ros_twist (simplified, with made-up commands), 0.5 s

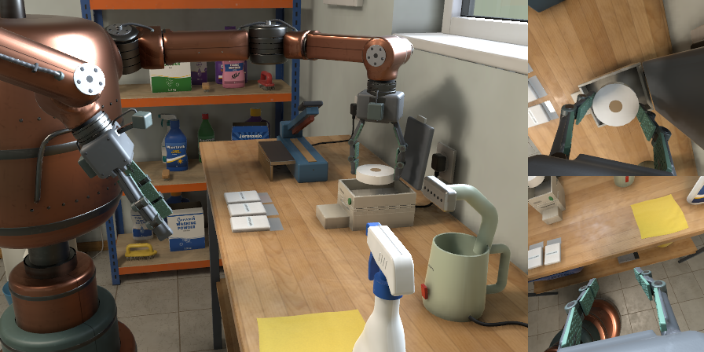R 504 -76 146, 36 36 -86, 71 -71 0, 80. L 682 442 127, 0 0 -100, 99 16 0, 88. Camera 1143 -667 524, -54 77 -33, 82 58 0

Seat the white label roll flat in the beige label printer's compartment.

right_twist: {linear: {x: 0.000, y: 0.000, z: 0.000}, angular: {x: 0.00, y: 0.00, z: 0.00}}
right_gripper: {position: 0.080}
left_twist: {linear: {x: 0.003, y: 0.004, z: -0.070}, angular: {x: 0.00, y: 0.00, z: 0.02}}
left_gripper: {position: 0.079}
